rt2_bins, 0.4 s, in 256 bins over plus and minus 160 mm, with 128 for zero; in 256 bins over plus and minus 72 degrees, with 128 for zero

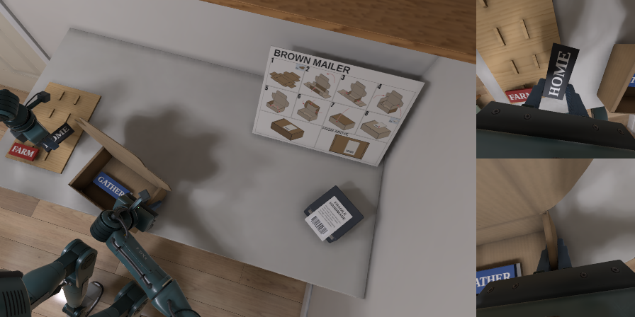R 491 -113 828, 57 1 -82, 1 -100 0, 9. L 452 253 891, 0 0 -100, -15 -99 0, 41. Base. Camera 449 -443 1792, 29 20 -93, 57 -82 0

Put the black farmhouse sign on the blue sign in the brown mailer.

0 128 128 128 128 128 128 238 126 125 134 128 128 81 183 128 128 128
